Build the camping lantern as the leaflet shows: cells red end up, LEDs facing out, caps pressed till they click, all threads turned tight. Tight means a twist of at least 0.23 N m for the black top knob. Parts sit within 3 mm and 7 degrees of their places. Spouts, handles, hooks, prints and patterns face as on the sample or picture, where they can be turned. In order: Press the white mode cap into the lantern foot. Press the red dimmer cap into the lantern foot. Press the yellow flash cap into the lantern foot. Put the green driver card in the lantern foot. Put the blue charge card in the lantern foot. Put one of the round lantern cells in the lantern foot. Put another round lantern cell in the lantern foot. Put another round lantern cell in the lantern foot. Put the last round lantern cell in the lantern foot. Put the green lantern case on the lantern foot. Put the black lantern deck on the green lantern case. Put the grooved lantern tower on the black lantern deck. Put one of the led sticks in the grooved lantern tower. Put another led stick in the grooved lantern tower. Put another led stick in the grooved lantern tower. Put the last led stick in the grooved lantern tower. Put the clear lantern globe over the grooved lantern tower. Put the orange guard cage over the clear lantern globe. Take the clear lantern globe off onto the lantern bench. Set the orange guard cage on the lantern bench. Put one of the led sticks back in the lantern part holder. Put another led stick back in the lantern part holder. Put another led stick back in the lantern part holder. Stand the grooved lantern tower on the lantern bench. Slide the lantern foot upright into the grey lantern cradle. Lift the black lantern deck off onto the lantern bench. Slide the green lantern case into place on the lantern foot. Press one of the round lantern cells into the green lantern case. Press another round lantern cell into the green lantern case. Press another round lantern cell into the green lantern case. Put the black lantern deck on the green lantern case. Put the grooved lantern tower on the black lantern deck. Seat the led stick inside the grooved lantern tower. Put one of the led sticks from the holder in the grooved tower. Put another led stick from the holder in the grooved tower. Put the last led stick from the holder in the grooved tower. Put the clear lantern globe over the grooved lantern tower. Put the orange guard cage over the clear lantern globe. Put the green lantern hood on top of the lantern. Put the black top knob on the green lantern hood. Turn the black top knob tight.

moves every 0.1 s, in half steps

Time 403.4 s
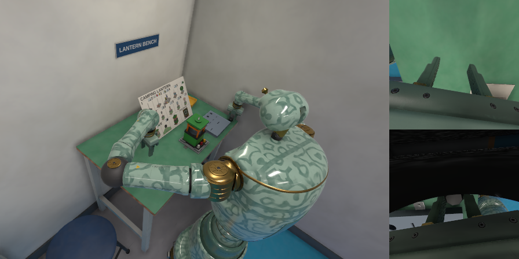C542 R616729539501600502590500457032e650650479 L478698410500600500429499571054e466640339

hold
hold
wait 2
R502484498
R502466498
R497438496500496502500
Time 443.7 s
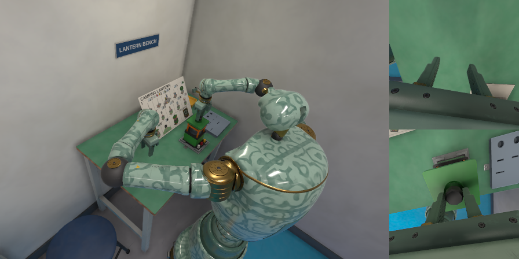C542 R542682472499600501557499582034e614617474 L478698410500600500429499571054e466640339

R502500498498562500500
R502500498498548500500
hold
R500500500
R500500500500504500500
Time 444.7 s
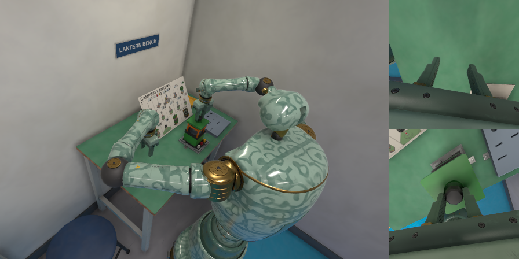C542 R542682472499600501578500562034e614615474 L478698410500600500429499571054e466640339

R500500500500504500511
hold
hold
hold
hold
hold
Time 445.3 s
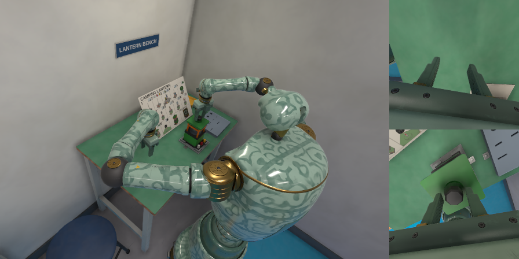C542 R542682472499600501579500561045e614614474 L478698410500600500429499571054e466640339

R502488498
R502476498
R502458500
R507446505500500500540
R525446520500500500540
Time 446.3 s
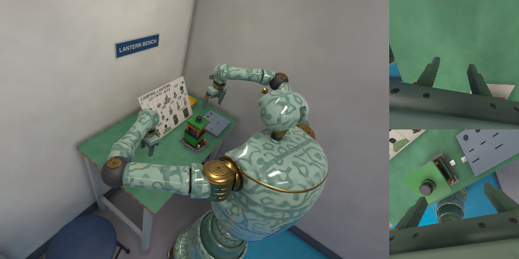C542 R557665484498600501579501561110e632605476 L478698410500600500429499571054e466640339

R569484552
R560488545
R543492532
R525496518
R511498508
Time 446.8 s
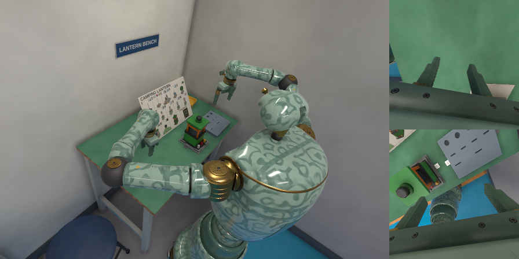C542 R573662496499600501579501561110e644606478 L478698410500600500429499571054e466640338

hold
hold
hold
hold
hold
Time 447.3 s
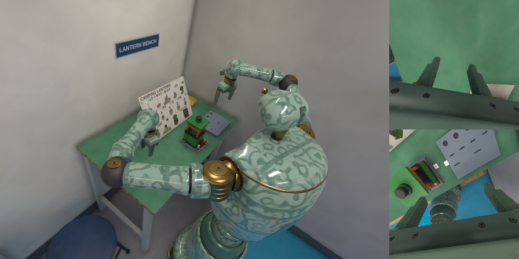C542 R573662496499600501579500561110e644606478 L478698410500600500429499571054e466640339

hold
hold
hold
hold
hold
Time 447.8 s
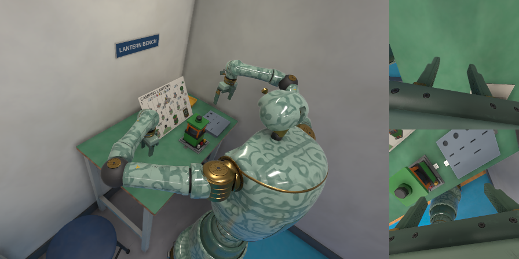C542 R573662496499600501579500561110e644606478 L478698410500600500429499571054e466640339

done
